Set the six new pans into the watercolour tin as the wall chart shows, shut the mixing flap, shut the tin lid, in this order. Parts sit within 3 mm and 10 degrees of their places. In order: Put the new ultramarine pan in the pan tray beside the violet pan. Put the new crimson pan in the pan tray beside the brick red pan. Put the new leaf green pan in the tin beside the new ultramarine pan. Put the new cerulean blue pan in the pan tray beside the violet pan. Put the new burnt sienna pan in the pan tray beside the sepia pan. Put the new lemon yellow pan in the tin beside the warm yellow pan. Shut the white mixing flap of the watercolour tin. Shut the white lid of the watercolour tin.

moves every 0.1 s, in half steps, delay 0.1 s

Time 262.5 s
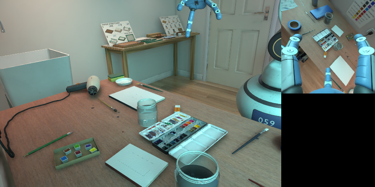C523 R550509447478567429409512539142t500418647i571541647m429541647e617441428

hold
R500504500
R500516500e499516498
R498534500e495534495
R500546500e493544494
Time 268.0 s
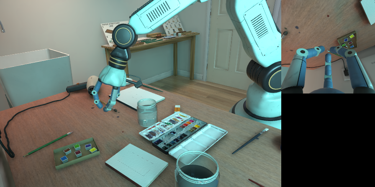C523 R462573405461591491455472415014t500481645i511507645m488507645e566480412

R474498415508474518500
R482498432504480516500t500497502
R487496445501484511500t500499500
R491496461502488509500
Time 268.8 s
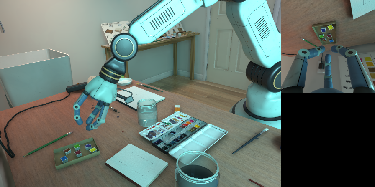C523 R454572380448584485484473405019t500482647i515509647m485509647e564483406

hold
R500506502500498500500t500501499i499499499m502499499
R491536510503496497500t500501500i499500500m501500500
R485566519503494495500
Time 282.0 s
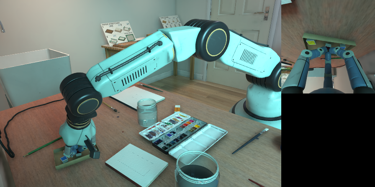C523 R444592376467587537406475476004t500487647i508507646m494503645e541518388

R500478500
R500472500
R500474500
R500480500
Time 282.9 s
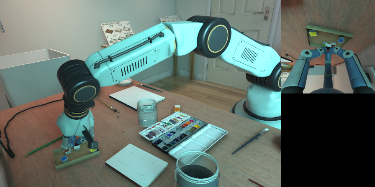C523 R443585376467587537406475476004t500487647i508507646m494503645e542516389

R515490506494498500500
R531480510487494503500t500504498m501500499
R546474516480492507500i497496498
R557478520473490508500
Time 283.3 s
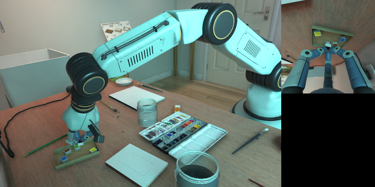C523 R447583377466588533407473475004t500487647i508507646m494503645e546508391

R566482523471488509500i496496497m501499499
R574484525468486511500
R584486527470486511500t500504498
R593490532473486510500
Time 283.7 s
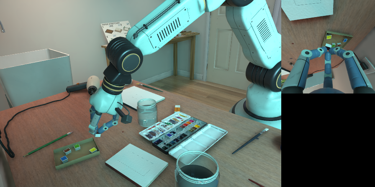C523 R463578381455589507413458474003t500488647i507507646m494503644e563486401

R601494532480488507500
R601498532487490503500
R601500532499492496500
R602504530509494490500
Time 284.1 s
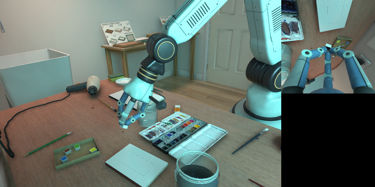C523 R484577388450586491418450473003t500488646i507507646m494502644e582473409

R601506525519496482500
R595508524524498477500
R587512524527498474500
R577514523529498474500
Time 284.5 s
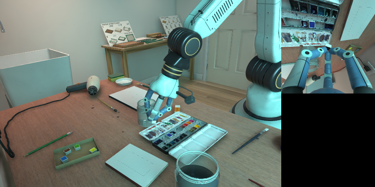C523 R506578394462592502413465464003t500488646i507507646m494502644e596468412

R567514521527500476500
R558516517522500477500
R549518512517500480500
R539518510514500485500
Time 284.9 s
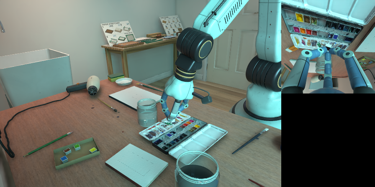C523 R521581398478596518410487459003t500488646i507507646m494502644e599467413

R525514508509500490500
R515510506504500493500
R508506502
hold
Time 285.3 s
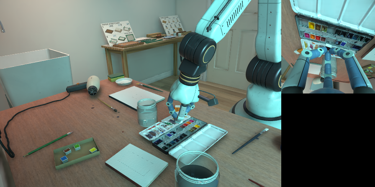C523 R526584400484596523409495458003t500488646i507507646m494502644e597467412

hold
R500500500
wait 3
R500512498503492497500
R499524498503486495500
R499524498503490497500
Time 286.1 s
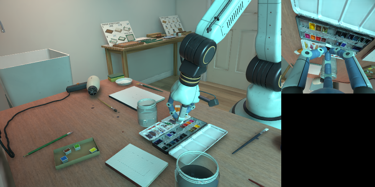C523 R527585400485596523410496456003t500488646i507507646m494502644e596468412

R500520500
R500514500
R500510500
R500506500502500500500
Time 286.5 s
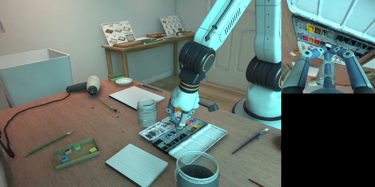C523 R527589400485596524412498452003t500488646i507507646m494502644e593469410

R500504500503500503500
R502504499512500509500
R505506495519500515500
R506506493516500516500
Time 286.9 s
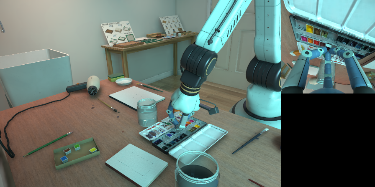C523 R527591400482594528412498452003t500488646i507507646m494502644e592469409

R505504495513500514500
hold
hold
hold
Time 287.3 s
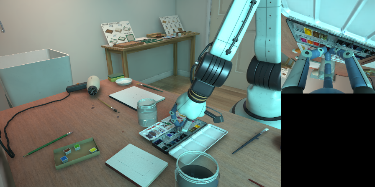C523 R527592399474589537413494452003t500488646i507507646m494502644e591470408

R498498501t500503498i498496498m500501500
Rt500500499i502498499m496503501
R498494500t500496500i507501501m492506502
R500490500t500495500i508502501m491506502
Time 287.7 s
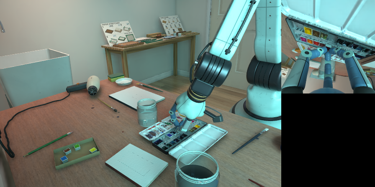C523 R527591399474589537413494452005t500487646i508507645m493503644e591470408

R500482500t500495501
R496476499m497502501
R480468497491502504500t500499500
R462462497481502510500
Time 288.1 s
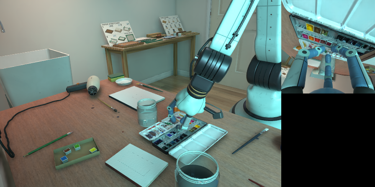C523 R527588399474589537413494452019t500482647i515509646m485509646e593469409

R448462493474502514500
R438466491469500515500
R431472489467500516500
R429478488467500516500
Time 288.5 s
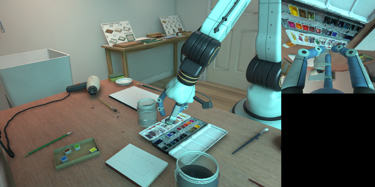C523 R516580397466592521413478456020t500482646i516509646m484509647e598467413

R421482486467502516500
R411484486469502517500
R403490486473504516500
R397496483480506514500
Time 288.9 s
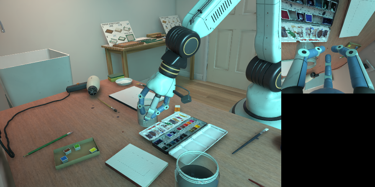C523 R498576393455589499416458465020t500482646i516509646m484509647e594468412

R396500480492508506500
R396506478502510500500
R397512476514514495500
R401514477523516491500
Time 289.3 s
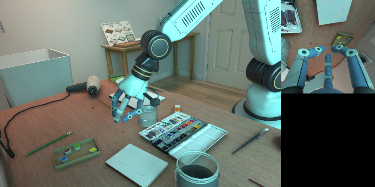C523 R475575389451587496417452473020t500482646i516509646m484509647e578475408

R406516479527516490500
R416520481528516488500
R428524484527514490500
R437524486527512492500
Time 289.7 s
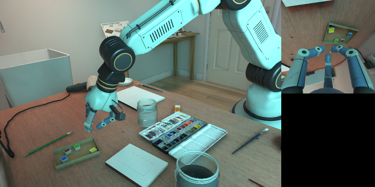C523 R455579386460590518410464476020t500482646i516509646m484509647e557491400

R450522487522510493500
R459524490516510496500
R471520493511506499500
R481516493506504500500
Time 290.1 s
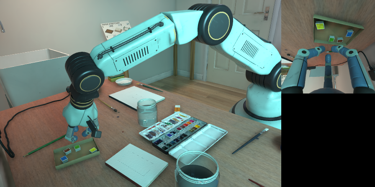C523 R444584384468588536406474478020t500482646i516509646m484509647e543511393

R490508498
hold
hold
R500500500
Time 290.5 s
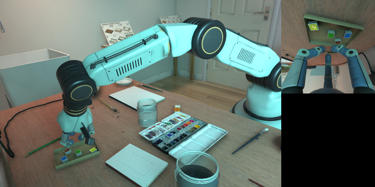C523 R441587383469587539405475480020t500482646i516509646m484509647e540517392

R503500497
R511496482498494501500
R517492467495492503500
R517498467498494501500
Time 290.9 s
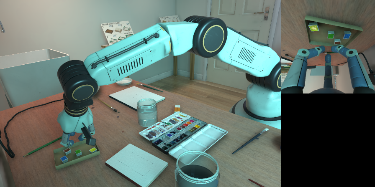C523 R442586381467587537406474478020t500482646i516509646m484509647e541515391

R510506476504496499500
R505506489
R501502496502500499500
hold
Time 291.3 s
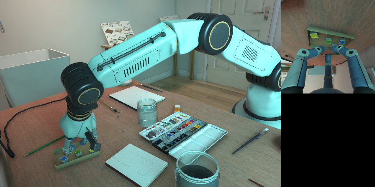C523 R444587376466586537407474475020t500482646i516509646m484509647e543514389

hold
R495512503
R493524504
R495526505
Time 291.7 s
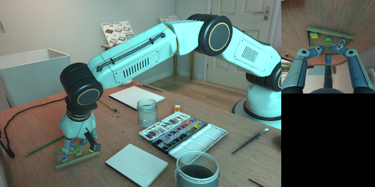C523 R444587376466586538407475475020t500482646i516509646m484509647e542515389

R500520502
R500514500
R500510500
hold
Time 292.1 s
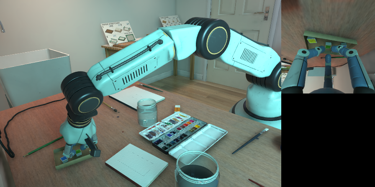C523 R443592377467586538407475475020t500482646i516509646m484509647e541517389

hold
hold
Rt500505500i496498500m504497500
hold
Rt500505500i496497500m505497500
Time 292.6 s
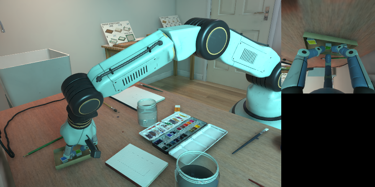C523 R443593377466586538407475475018t500483646i515509646m485509647e541517389

Rt500504500i496497500m504498500
Rt500503499i496498498m504498498
Rt500500501i499500500m502499500
Rt500503499i496497498m504498498
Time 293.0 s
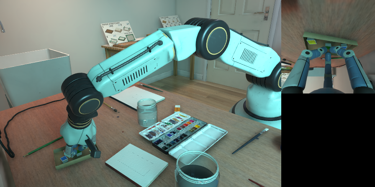C523 R443593377466586538407475475008t500488647i511507647m490505646e541517389

R500498500t500504498i495496498m505497498
R500494500t500503498i497497498m503499498
R500488500
R500482500
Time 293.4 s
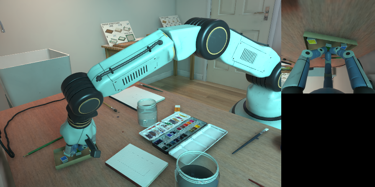C523 R443592377466586538407475475004t500488647i509507646m495503645e541517389

R500474500
R500472500
R500478500
R500486500
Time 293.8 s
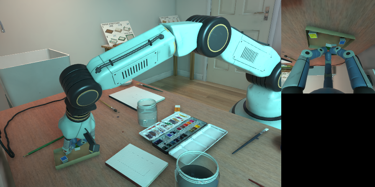C523 R443587377466586537407475475004t500488646i509508646m494503644e542515389

Ri497496498
hold
Rm500499500
hold
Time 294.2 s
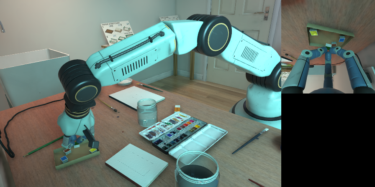C523 R443585377467586538407475475004t500488646i509508646m494503644e542515389

R506494501496500499500t500504498m501499500
R519484505489496501500
R535476509483494504500
R549474512478492505500m501500499
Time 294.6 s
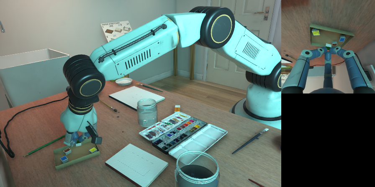C523 R446583377465588532407473474004t500488646i509508646m495503644e544510391

R559480513474488506500
R567482513471488509500
R578484517471488509500
R588488518473486508500
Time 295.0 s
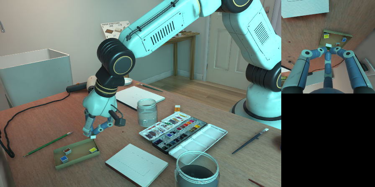C523 R459578379457590511412461473003t500488646i509508646m495503644e559490399

R594492519480488505500
R598496518490490500500
R599502517502492492500
R597506514512494484500
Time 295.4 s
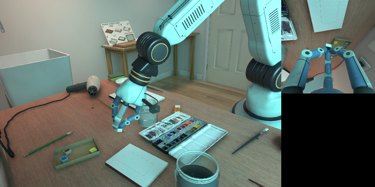C523 R477576383454589497416455471003t500488646i509508646m495503644e578475406

R594510513520494478500
R585512513525496475500
R573514512525498475500
R564518510522498477500
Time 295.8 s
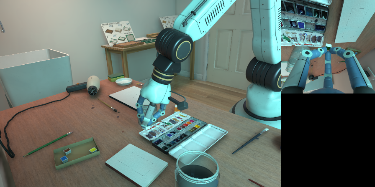C523 R500579386467594508412472462003t500488646i509508646m495503644e587471408

R552518507517498480500
R540518506515498483500
R530518505509498488500
R520514503504500493500
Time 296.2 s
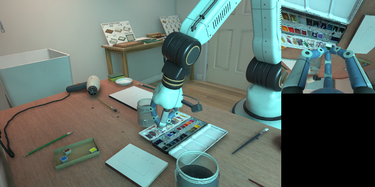C523 R511582388480596519410489458003t500488646i509508646m495503644e588471407

R510508502503500497500
R504504501
R502502500500500498500
R500500500
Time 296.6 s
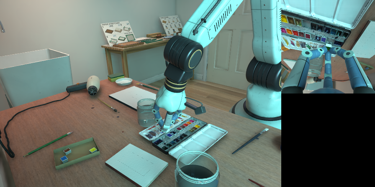C523 R513584389482596521410492458003t500488646i509508646m495503644e587471407

hold
hold
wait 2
R500512498500498500500
R499524498498498500500
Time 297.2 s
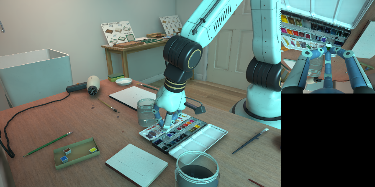C523 R513584389482596521410493458003t500488646i509508646m495503644e587471407

R498524500
R500520502
R502516500
R500510500
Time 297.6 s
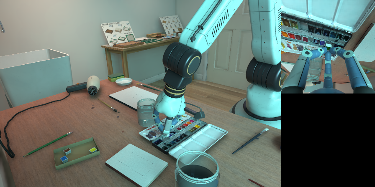C523 R513589388483596520410493457003t500488646i509508646m495503644e584473405

R498506500502498500500
R500504502505498503500
R502504499512500509500
R505504495517502515500
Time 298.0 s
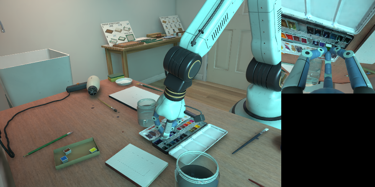C523 R513591389481596522410493456003t500488646i509508646m495503644e583473405

R506506493519500515500
R505504495514500512500
R502502499506500508500
hold
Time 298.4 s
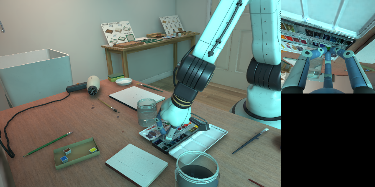C523 R514592388472590533411489455003t500488646i509508646m495503644e583474402

hold
R498498500i497495498
R498496500t500501499i499497499m498501501
R498494501t500497500i504499500m493504502
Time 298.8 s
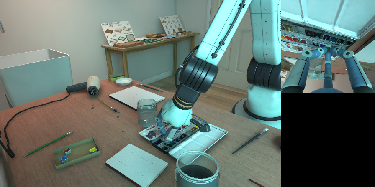C523 R514591388471590534411488455003t500488646i509508646m495503644e583474402

R500490502t500494500i507501500m490506502
R500484500i507502501m492505502
R498476500
R483466496493498504500i501501501
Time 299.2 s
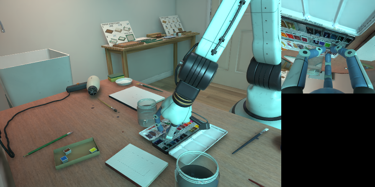C523 R514589388471590533411488455016t500483646i514508646m486508646e585473403

R463460493482496508500
R449460489475494510500
R439464487470492513500
R429472486469492515500
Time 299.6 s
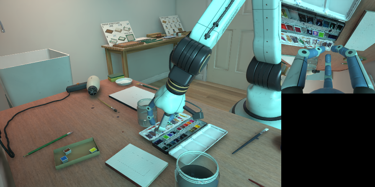C523 R506581386466591522413478455019t500482646i515509647m485509647e588471407

R421478484469494517500
R412482480471494516500
R406486481476494515500
R401492477484494513500
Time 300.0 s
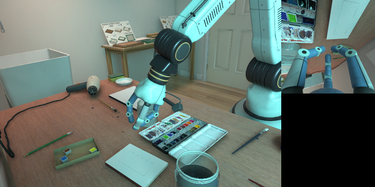C523 R489576382455589499419459458019t500482646i515509647m485509647e585472408

R399498477494498509500
R400506473505500503500
R400512473515502500500
R402518473524506496500
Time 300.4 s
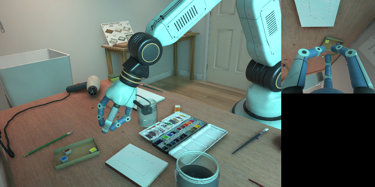C523 R467575377450587494422453459019t500482646i515509647m485509647e571479404

R408522473528508495500
R418524475528506495500
R431526481528506495500
R444528486524506496500
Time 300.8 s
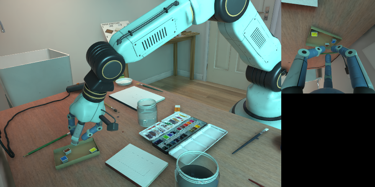C523 R447580372455588513418465454019t500482646i515509647m485509647e552498395

R456528487517504496500
R469522490511502499500
R481518493506502501500
R490508498
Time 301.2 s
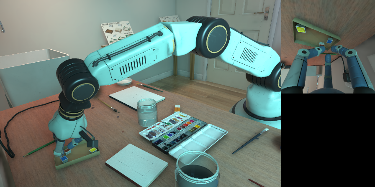C523 R437586369459587527416475452019t500482646i515509647m485509647e541517389

hold
R500500500
hold
hold
